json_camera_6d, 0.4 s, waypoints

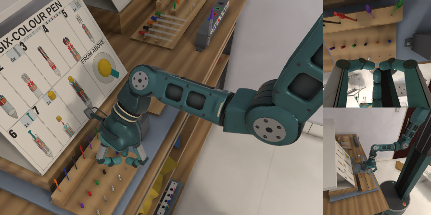R -93 131 822, -1 70 71, 88 -33 35, 12, tips 0 -15 136, 12 7 136, -13 7 136. Base. Camera 760, 0 -69 -73
{"arm": {"position": [-0.093, 0.131, 0.822], "rotation": [-0.480, -0.628, 0.613, 0.877, -0.332, 0.347], "gripper": 0.012, "thumb": [0.000, -0.015, 0.136], "index": [0.012, 0.007, 0.136], "middle": [-0.013, 0.007, 0.136]}, "base": [0.000, 0.000, 0.000]}

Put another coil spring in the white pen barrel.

{"arm": {"position": [-0.106, 0.166, 0.823], "rotation": [-0.591, -0.587, 0.553, 0.807, -0.428, 0.408], "gripper": 0.012, "thumb": [0.000, -0.015, 0.136], "index": [0.012, 0.007, 0.136], "middle": [-0.013, 0.007, 0.136]}, "base": [0.000, 0.000, 0.000]}
